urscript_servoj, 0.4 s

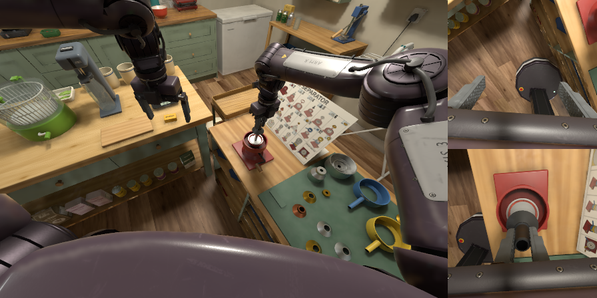R joints 105 6 -122 55 -72 29 105, 619 -91 218, 0 1 -100, 57 -82 0, 20. L joints 145 39 -131 107 -77 38 147, 461 223 374, 0 0 -100, 0 -100 0, 110. Torso joints 781. Base. Camera 129 10 692, 58 7 -81, 12 -99 0
servoj([1.8296, 0.1035, -2.1294, 0.9609, -1.2609, 0.5108, 1.8330]) # right
rq_move(208) # right
servoj([2.5310, 0.6759, -2.2901, 1.8689, -1.3390, 0.6584, 2.5736]) # left
rq_move(0) # left
set_torso([0.781])
set_base([0.000, 0.000, 0.0000])

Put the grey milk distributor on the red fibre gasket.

servoj([1.7296, 0.0931, -2.1365, 0.9247, -1.1963, 0.4498, 1.8404]) # right
rq_move(228) # right
servoj([2.5318, 0.6768, -2.2899, 1.8705, -1.3394, 0.6582, 2.5743]) # left
